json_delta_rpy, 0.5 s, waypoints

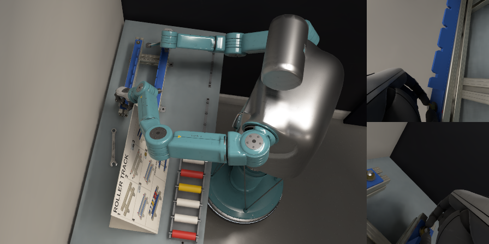R 591 -215 859, 1 0 -100, 38 -93 1, 4, tips 16 32 107, 18 59 108, 6 45 63. L 617 150 862, 9 30 -95, -96 27 -1, 4, tips 18 -33 106, 18 -59 108, 6 -44 63. Base. Camera 110 751 2365, 15 -39 -91, -90 -43 4

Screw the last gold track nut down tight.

{"right": {"position": {"x": 2.3, "y": -0.8, "z": -2.0}, "rotation": {"roll": 0.5, "pitch": 0.7, "yaw": 57.1}, "grip": 0.10, "thumb": {"thumb_x": 1.3, "thumb_y": -2.5, "thumb_z": 0.0}, "index": {"index_x": -1.0, "index_y": 4.0, "index_z": 0.0}, "middle": {"middle_x": 0.0, "middle_y": -1.0, "middle_z": 4.0}}, "left": {"position": {"x": -3.1, "y": -3.1, "z": -2.2}, "rotation": {"roll": -17.3, "pitch": 5.1, "yaw": 46.4}, "grip": 0.09, "thumb": {"thumb_x": 0.0, "thumb_y": 2.3, "thumb_z": 0.0}, "index": {"index_x": -1.0, "index_y": -4.0, "index_z": 0.0}, "middle": {"middle_x": 0.0, "middle_y": 0.0, "middle_z": 6.0}}, "base": {"forward": 0.1, "left": -0.1, "turn_left": 0.0}}
